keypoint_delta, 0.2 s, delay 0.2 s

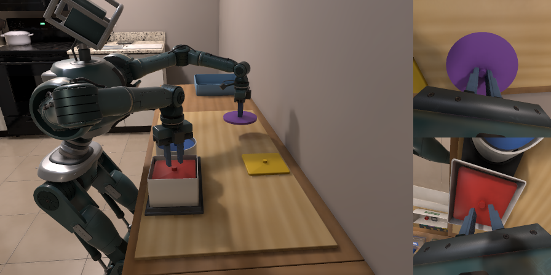R -101 470 848, 0 100 0, 85 0 52, 29. L 156 510 1372, 1 100 1, 22 -1 98, 16. Base. Camera 625, 0 42 91, 100 0 0

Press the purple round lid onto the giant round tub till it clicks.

R540480415474500483527500515 L435476419498500490501500506 B500500500
